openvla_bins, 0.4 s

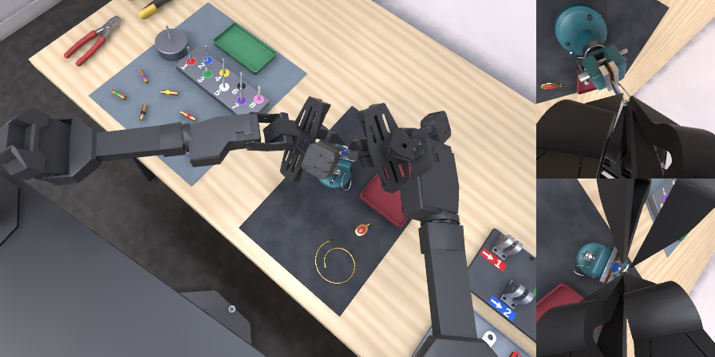R 167 -62 711, -30 -14 94, -38 -89 -25, 0. L 137 -63 714, 81 6 58, 33 -87 -36, 9. Camera 771, 4 -37 -93

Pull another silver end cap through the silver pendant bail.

128 128 128 128 128 128 0 129 128 128 128 128 128 34
